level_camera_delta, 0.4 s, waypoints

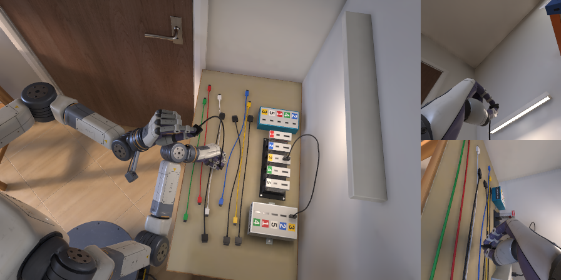R 78 1155 403, 49 78 -39, 70 -9 71, 3, tips 15 37 124, 25 54 126, 7 57 125, -10 40 61, -21 40 55. L -18 727 342, 99 -11 0, 11 99 -4, 0, tips 16 -38 124, 17 -57 125, 6 -46 62, -10 -43 56, -22 -42 51. Base. Camera 2000, 4 91 40, 100 -4 0

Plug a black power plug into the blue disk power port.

R531413509480491517497t503527488i496486494m498487493r500501497l500501498 L510496539519499527500t501491497i501509497m500500500r500500500l500500500 B500500500
